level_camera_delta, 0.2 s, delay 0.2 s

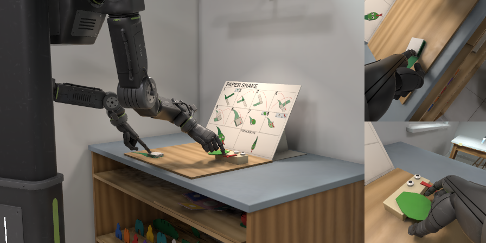R 109 335 1551, 38 86 35, 70 -1 -72, 44, tips 13 0 104, 13 78 105, 5 36 62, -8 34 56, -18 33 50. L -210 357 1621, -24 97 -10, -91 -26 -33, 0, tips 22 -70 73, 23 -123 78, 4 -34 53, -8 -32 49, -20 -31 45. Base. Camera 381, 0 15 99, 100 1 0

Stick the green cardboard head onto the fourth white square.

R506504504500500500500t500500500i500500500m500500500r500500500l500500499 L500502499500500502500t500500500i499502503m500500500r500500500l500500500 B500500500
